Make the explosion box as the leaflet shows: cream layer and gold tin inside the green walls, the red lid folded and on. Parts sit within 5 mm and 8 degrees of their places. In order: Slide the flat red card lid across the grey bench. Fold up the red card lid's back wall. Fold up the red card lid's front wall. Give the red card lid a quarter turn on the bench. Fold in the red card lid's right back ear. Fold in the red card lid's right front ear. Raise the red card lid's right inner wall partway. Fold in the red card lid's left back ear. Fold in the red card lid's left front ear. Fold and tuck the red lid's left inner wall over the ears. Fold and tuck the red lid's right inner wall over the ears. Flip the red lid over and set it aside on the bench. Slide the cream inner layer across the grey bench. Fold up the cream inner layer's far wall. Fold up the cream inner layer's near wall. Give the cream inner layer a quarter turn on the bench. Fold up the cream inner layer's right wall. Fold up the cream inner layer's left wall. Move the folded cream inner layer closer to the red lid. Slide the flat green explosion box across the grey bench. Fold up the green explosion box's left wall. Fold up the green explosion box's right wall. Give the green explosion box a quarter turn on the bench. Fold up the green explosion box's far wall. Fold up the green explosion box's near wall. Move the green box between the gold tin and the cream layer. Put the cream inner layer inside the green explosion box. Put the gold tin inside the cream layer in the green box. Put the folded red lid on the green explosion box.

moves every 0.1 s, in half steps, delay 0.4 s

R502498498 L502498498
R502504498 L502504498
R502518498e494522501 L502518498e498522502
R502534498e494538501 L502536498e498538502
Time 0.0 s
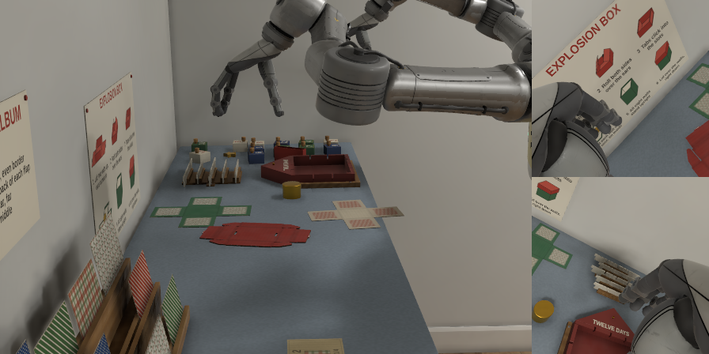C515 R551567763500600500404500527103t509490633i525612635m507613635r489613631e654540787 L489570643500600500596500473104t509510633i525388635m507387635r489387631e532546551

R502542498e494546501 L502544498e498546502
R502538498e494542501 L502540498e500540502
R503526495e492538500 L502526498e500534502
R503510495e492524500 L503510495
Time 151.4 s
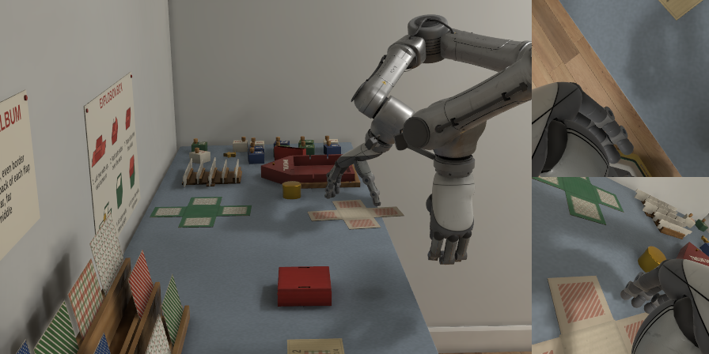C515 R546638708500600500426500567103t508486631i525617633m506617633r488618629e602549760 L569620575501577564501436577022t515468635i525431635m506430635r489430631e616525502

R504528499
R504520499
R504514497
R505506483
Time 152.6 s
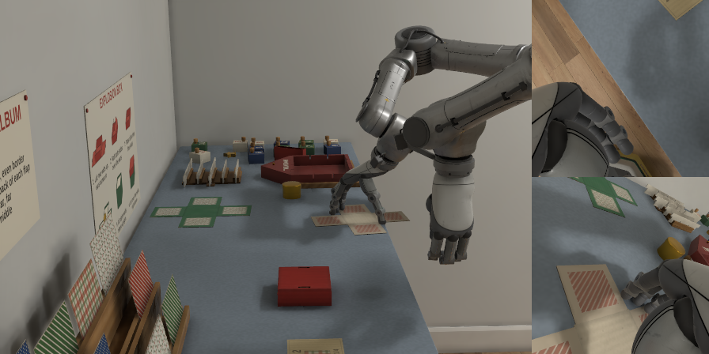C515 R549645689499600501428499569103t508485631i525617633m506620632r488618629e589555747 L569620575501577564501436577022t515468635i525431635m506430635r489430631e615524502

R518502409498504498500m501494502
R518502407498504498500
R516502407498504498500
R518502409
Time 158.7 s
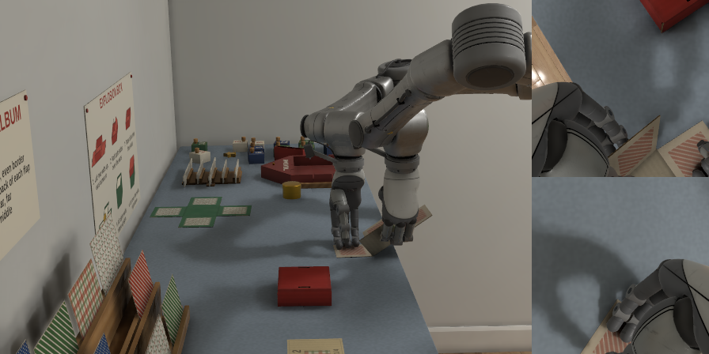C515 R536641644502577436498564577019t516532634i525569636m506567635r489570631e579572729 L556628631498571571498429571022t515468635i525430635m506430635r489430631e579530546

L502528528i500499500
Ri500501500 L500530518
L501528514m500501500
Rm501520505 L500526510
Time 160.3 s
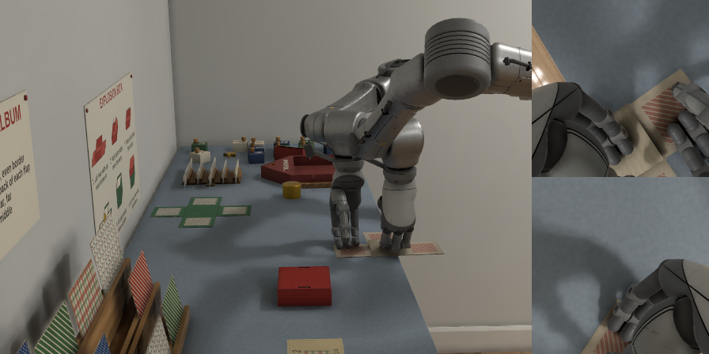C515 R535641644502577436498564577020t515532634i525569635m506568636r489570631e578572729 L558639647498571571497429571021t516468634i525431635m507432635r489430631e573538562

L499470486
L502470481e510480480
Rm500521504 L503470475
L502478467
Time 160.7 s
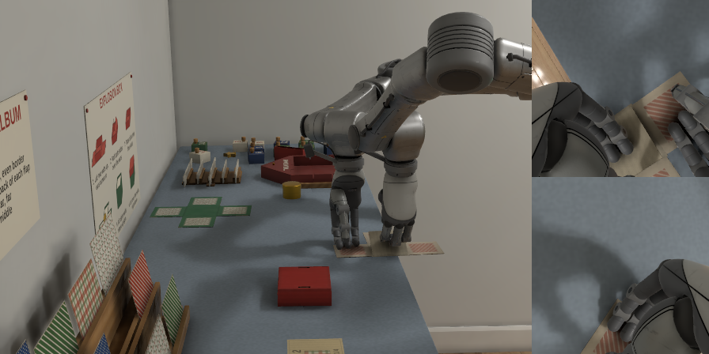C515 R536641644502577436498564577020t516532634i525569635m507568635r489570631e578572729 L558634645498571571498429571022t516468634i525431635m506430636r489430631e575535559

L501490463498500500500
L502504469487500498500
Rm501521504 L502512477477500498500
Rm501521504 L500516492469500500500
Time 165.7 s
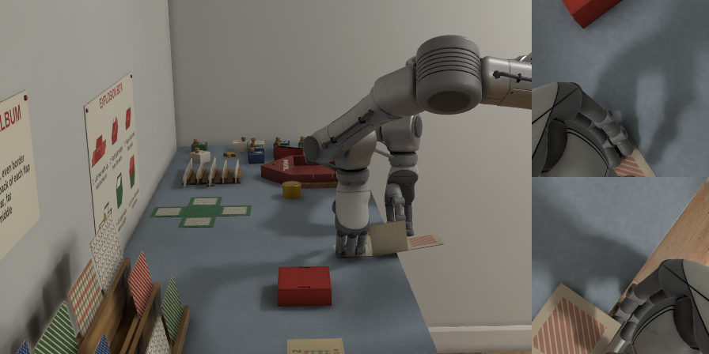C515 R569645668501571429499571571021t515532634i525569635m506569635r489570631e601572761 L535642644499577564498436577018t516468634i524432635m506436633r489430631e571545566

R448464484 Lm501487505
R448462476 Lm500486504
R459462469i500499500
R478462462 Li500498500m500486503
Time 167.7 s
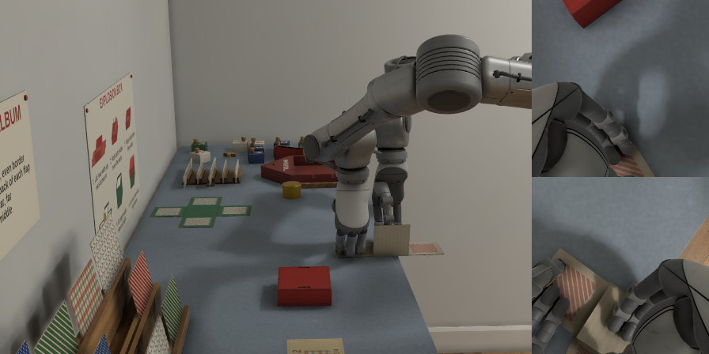C515 R558639643501571429499571571021t515532634i525569635m506569636r489570631e584572739 L535641644499577564498436577020t516468634i525431636m506432635r489430631e571545566

Li500500499
R500496498i500500499
R500488498m500503502 Lm500482504
R500478502
R501472506m501502501
R502470510m501500500
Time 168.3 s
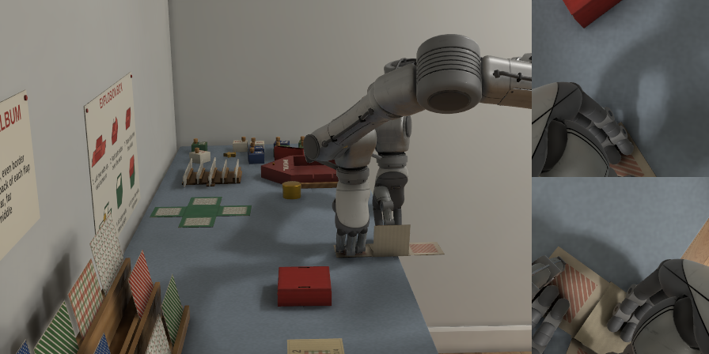C515 R558639643501571429499571571020t515532634i525569636m506568634r489570631e584573739 L535641644499577563498436577021t516468634i525431635m507432635r489430631e571545567

R500470512
R500470518
R499470525m499499500
R500478533
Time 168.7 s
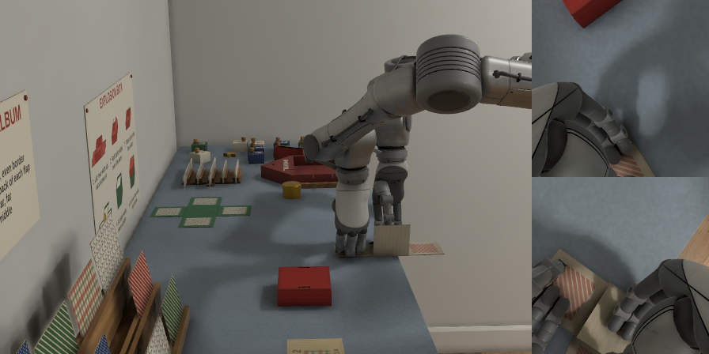C515 R558634644501571429499571571021t515532634i525569635m507570636r489570631e584570740 L535641644499577563498436577021t516468634i525430635m506432636r489430631e571545567

R499488535
R500496522
Lm501481503
hold
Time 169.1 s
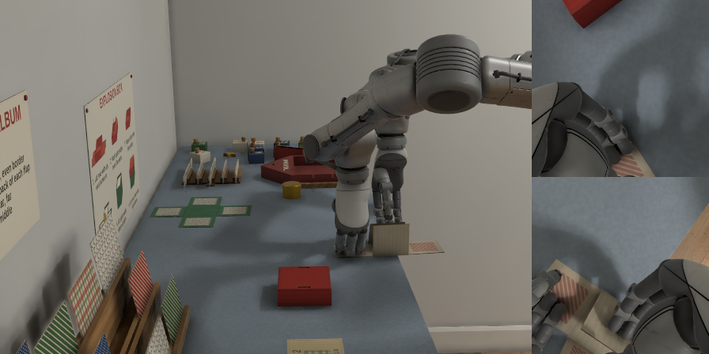C515 R558629649501571429499571571021t515532634i525569635m506570636r489570631e587566745 L535641644499577564498436577021t516468634i525430635m506432636r489430631e571545567

hold
hold
R500500500
R500502498
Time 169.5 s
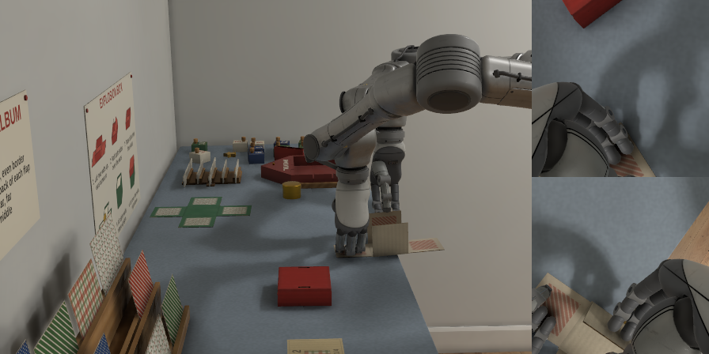C515 R558628652501571429499571571021t515532634i525569635m506569636r489570631e589566747 L535641644499577563498436577021t516468634i525430635m507431635r489430631e571545567

hold
R500500498
hold
Lm500481504
R500500500502500500500 L504512499
R503498505510500500500 L504502499
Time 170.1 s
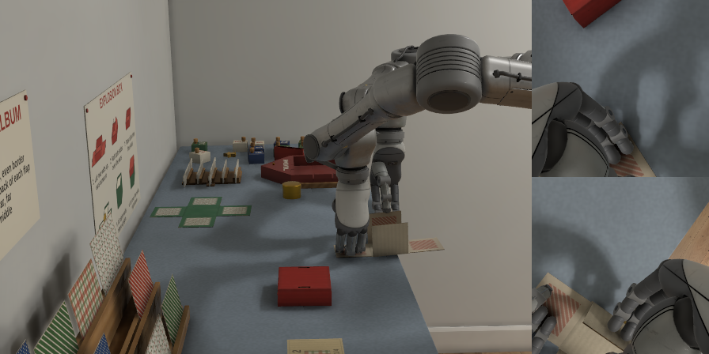C515 R558629652501571429499571571021t515532634i525569635m506569636r489570631e589566747 L535641644499577563498437577021t516468634i525430635m507431635r489430631e571545567

R506498511521502502500 L504488499
R511500504535508511500 L504474497
R515502491547512523500 L503462493m501490502
R515502483555512530500 L503444483506502501500m500500501
R515504483557512531500 L506432470508504500500m500513497
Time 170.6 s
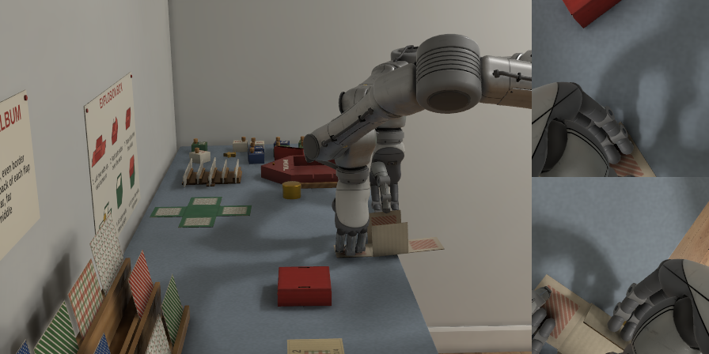C515 R558629653501574432499568574021t515532634i525569635m506569636r489570631e588564746 L535641645499577564498436577023t516468634i525430635m506427636r489430631e571544566

R513506483557514531500e451458357 L518426449m500516496e522456438
R513506485555512532500t500502500m500497500r500498500e462442342 L533430430e532448424
R513504495547508529500t501505500i500497500m500494499r500495500e478444362 L549440411e541450410
R511504506534504526500t501505500m500494499e491470404 L565456397e549460398
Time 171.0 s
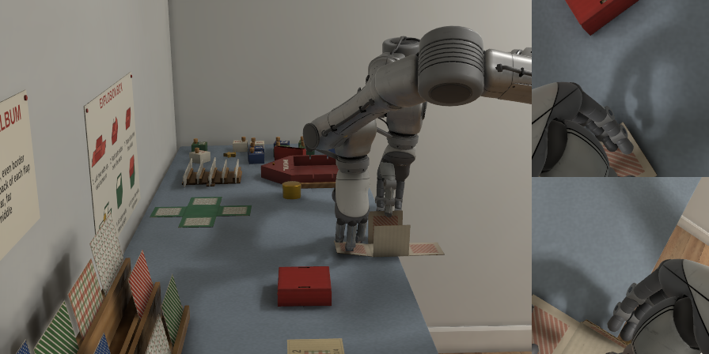C515 R560630653484590460497540592021t515532634i525569635m506569636r489570631e578556727 L535632643499575566499434575029t515468634i525430635m507415639r489430631e574538560

R506502509519502514500t501505500i500497501m500494500r500495500 L588476399m500501500e557468397
Rt501505500i500497501m500495500r500495500 L606494409e558476405
Rt501504500i500496500m500495500r500495500 L608518427e548490423
R502500502500498500500t501504500i500494500m500494500r500495500 L595534444e532502447
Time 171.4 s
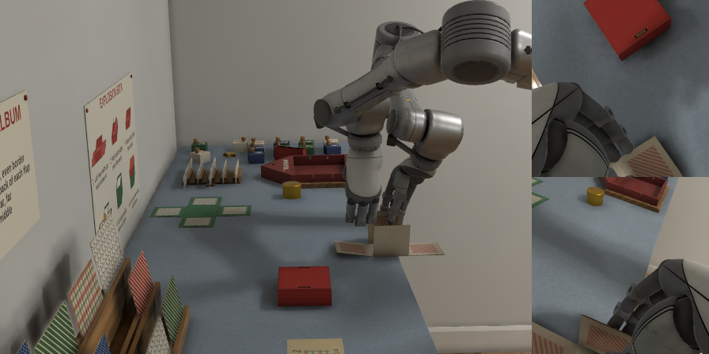C515 R561632653462592494499506600015t516535634i525568635m506565636r489567631e573546700 L543618627499574567500433574022t515468634i525430635m507430635r489430631e582527542

R496500503500488502500t501504500i500494500m500495500r500495500 L559528470e515506473
R491498506500472500500t501504500i500495500r500495500
R485498507500456500500t500499500i500494500m500499500 L504500501
R481498508500442500500t500505498i499497499m500498499r500495500
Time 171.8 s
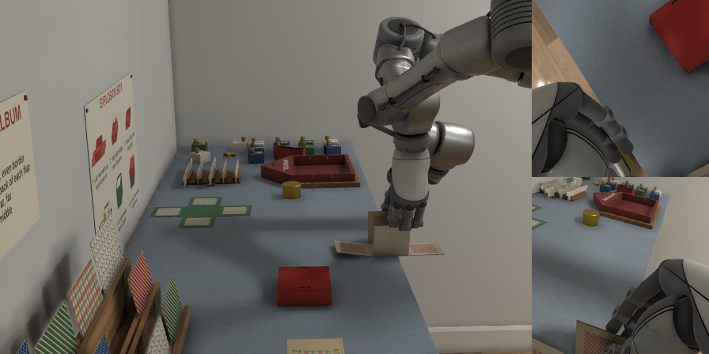C515 R561632654458591500499500600003t517541634i525563636m506558636r489560631e572546698 L565620608499574567500433574022t515468634i525430635m507431635r489430631e593523525

R478498504498436500500t501511496i499495497m500496498 L502500502500500500500
R476498501498434500500t502516494i499494496m500496497
R477496498500436500500t501514495i499494497
R477498496500436500500t501513495i499493497m500495498r500497499e524470556
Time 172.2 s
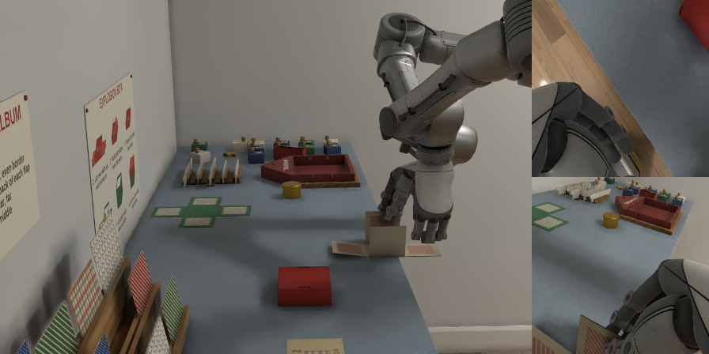C515 R558632654459591490476500597000t517541635i525558637m506556636r489555631e574541704 L568621607500574567499433574022t515468634i525430635m507431635r489430631e594524524

R478498492500434500500t501513495 L502498502
R480498490498434500500t501513495
R481496487498434500500t501513496
R483498485498436500500t501513496
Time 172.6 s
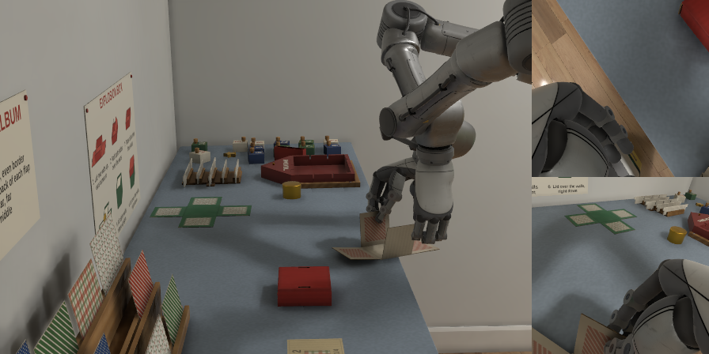C515 R553632653470591471431500572000t517544634i525558635m507556635r488553632e578535715 L568622607500574567499433574022t515468634i525430635m507431635r489430631e594524524

R484498483498436500500t501513496e524480540
R486498482498438500500t501513495e519480525
R489496486498450500500t501513495
R494496491498466500500t501513495
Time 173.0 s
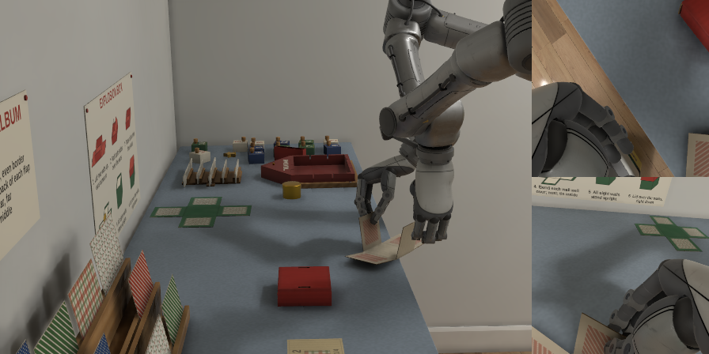C515 R550632650484591461407500538000t517544634i525558635m507555636r488552632e584531727 L568621607500574567499433574022t515468634i525430635m507431635r489430631e594524524

R497498496498482500500t501513495
R500498498t501513495
Rt501513495
Rt501513495r500497499
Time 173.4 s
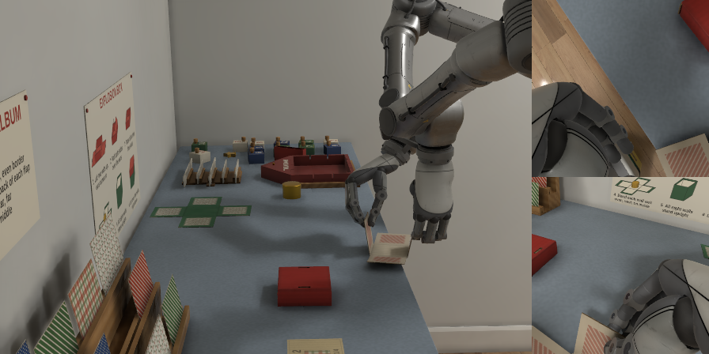C515 R548632647500591458400500499000t517544634i525559635m507555636r488552632e587527730 L568621607500574567499433574022t515468634i525430635m507431635r489430631e594524524

Rt501513495
Rt501513495
R502498502t501513495
Rt501513495
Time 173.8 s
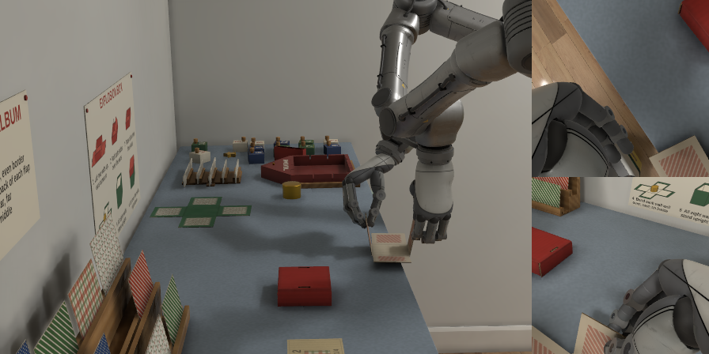C515 R547632646503591458400500494000t517544634i525559635m507555636r488552632e587527731 L568621607500574567499433574022t515468634i525430635m507431635r489430631e594524524

Rt501513495
Rt501513495
Rt501513496
Rt501513496
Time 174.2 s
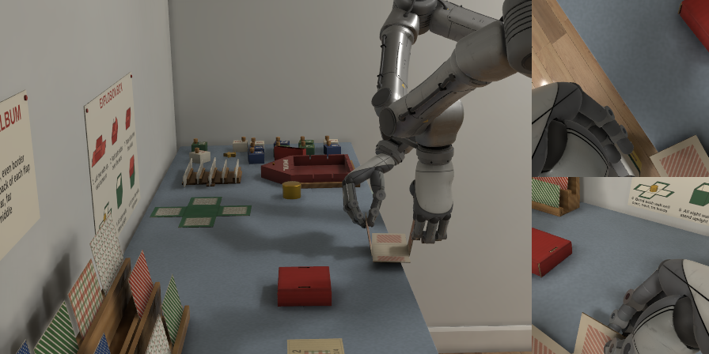C515 R547632646502590458400500494000t517544634i525559635m507555636r488551632e587527731 L568621607500574567499433574022t515468634i525430635m507431635r489430631e594524524

R500498498500494500500t501513496
R495498493500482500500t501513495
R492498491500480500500t501513495
R497498495500488500500t501513495
Rt500507498i499496499m500498499r500499499
Rt500500501i500499500m500499500r500499500
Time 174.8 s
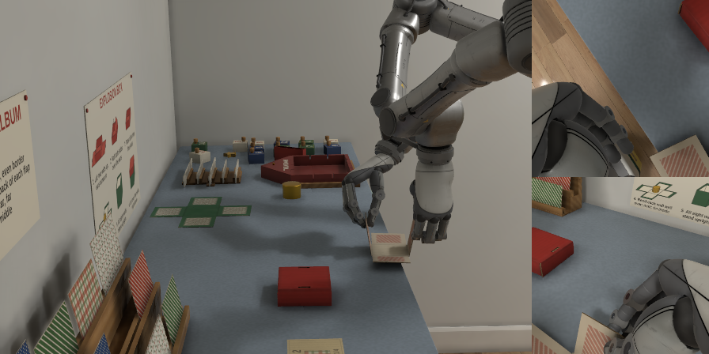C515 R547632646505591458401500489000t517544634i525559635m507555636r488551632e587526730 L568621607500574567499433574022t515468634i525430635m507431635r489430631e594524524

Rt500499500i500501500m500501500r500501500
hold
Rt500500499i500501499m500502499r500502500
Rt500499500i500501500m500502500r500502500
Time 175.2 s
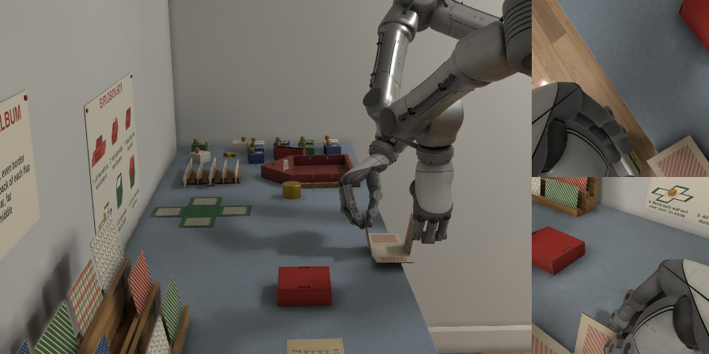C515 R546632645507591458401500484000t517543634i525559635m507555636r488551631e587525729 L568622607500574567499433574022t515468634i525430635m507431635r489430631e594524524

Rt499495500i500505500m500505500r500506500
Rt499491500i500509500m500511500r500511500
Rt498489500i500511500m500513500r500515500
Rt498489500i500512500m500513500r500517500
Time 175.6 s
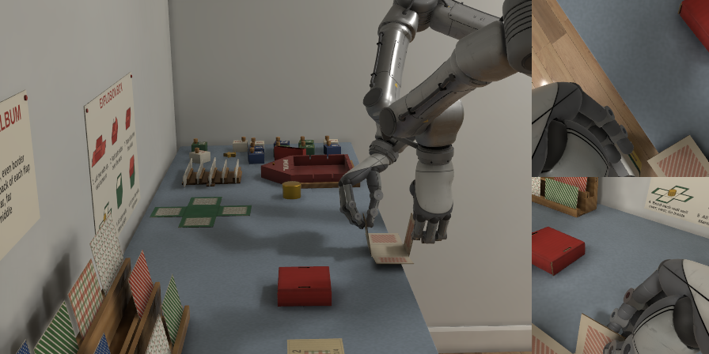C515 R546632645507591458401500484001t517542634i525561635m507557635r488553632e587525729 L568621607500574567499433574022t515468634i525430635m507431635r489430631e594524524

Rt499493500i500507500
Ri500503500
Ri500499500
hold
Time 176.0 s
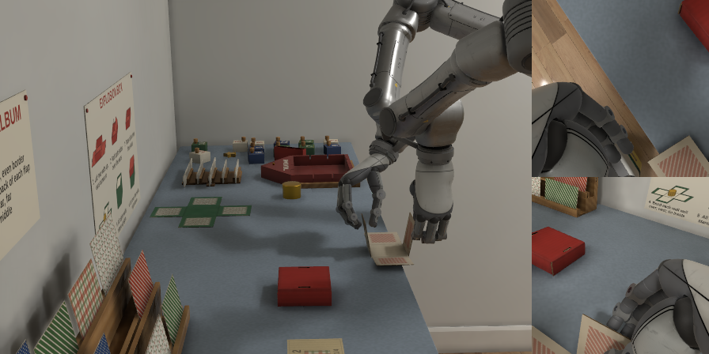C515 R546632645507591458401500484024t515531634i525572635m507570635r488568632e587525729 L568621607500574567499433574022t515468634i525430635m507431635r489430631e594524524

L503510505502500500500
L505532513504502499500
R507504503500510510500 L506548517506502501500
R512512510500528529500e488582543 L507550517506502501500
R515520515498532533500e486600540 L507554515506500501500
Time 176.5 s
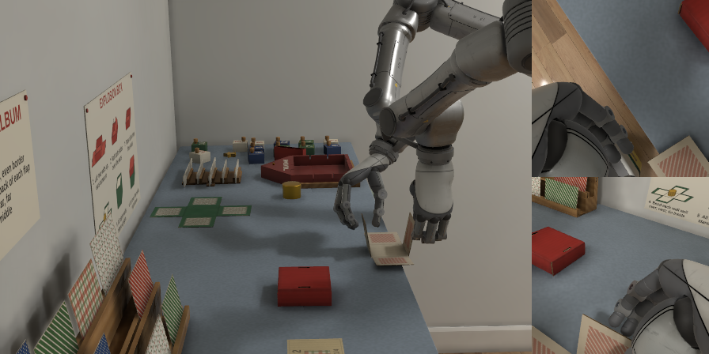C515 R546632645507591458401500484031t515527634i525574635m507574635r488575632e587525729 L568622607500574567499433574022t515468634i525430635m507431635r489430631e594524524

R515532515496520521500e486582523 L504564509
R513546512e490560510 L501570504500500500500
R508544509e493546505 L501562504
R505534505e494532501 L501546506
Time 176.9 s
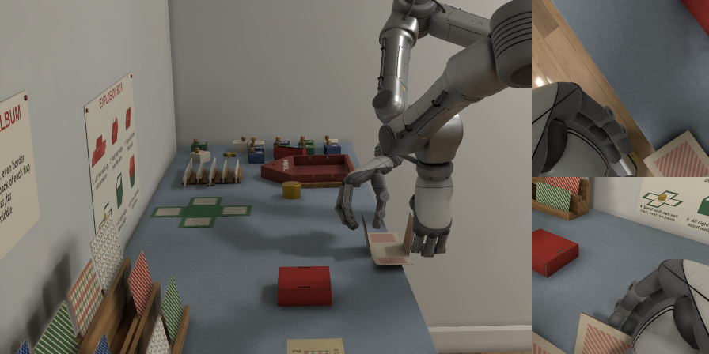C515 R547633646492591458401489495031t515527634i525574635m507574635r488575632e585537735 L569631610501571570500430571022t515468634i525430635m507431635r489430631e589531526

R505520503 L504520507
R505512503 L504504511
L502500520
Rt499496501 L500500529
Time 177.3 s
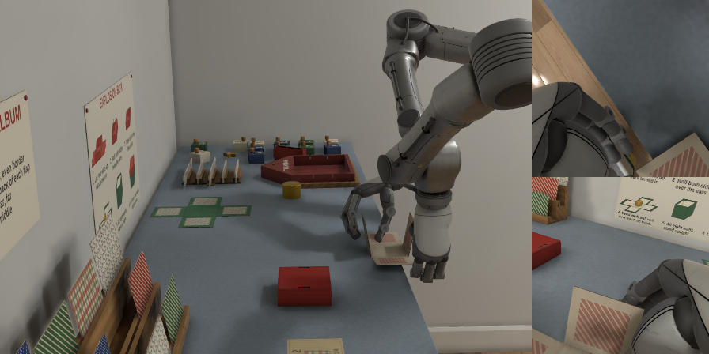C515 R548642649484589458401483501030t515527634i525574635m507574635r488575632e584547737 L568646612501571571500429571022t515468634i525430635m507431635r489430631e584539530

L498498531
Rt499495501 L501490524
Rt499494501 L502478510e501484506
L502466500
